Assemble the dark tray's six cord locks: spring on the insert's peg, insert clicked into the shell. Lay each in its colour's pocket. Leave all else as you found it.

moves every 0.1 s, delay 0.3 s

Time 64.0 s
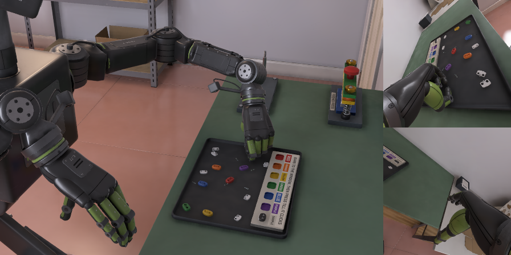C531 R461643421500600500594500466096t515488623i521606624m504606625r487607622l472604602e385626384 L538694545500600497489503599002t518465607i518440608m506456572r490460565l479461558e481646618

hold
hold
hold
hold
hold
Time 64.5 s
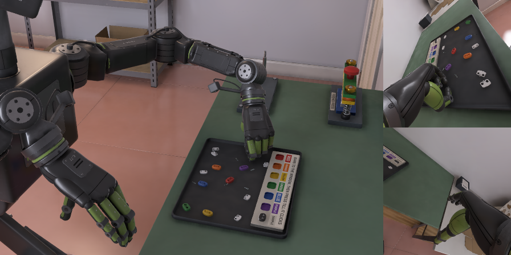C531 R461643421500600500594500466096t515488623i521606624m504606625r487607622l472604602e385626384 L538694545500600497489503599002t518465607i518440608m506456574r490460566l479461559e481646618

hold
hold
hold
hold
hold
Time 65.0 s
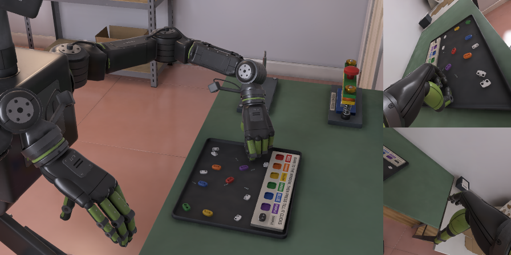C531 R461643421500600500594500466096t515488623i521606624m504606625r487607622l472604602e385626384 L538694545500600497489503599002t518465607i518440608m506456574r490460566l479461559e481646618

hold
hold
hold
hold
hold
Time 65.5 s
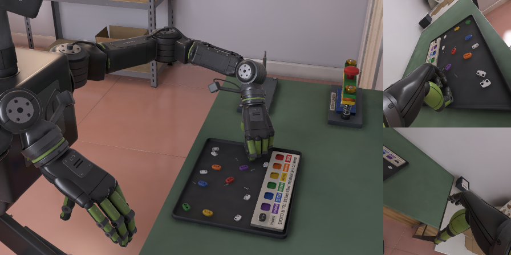C531 R461643421500600500594500466096t515488623i521606624m504606625r487607622l472604602e385626384 L538694545500600497489503599002t518465607i518440608m506456574r490460566l479461559e481646618

hold
hold
hold
hold
hold
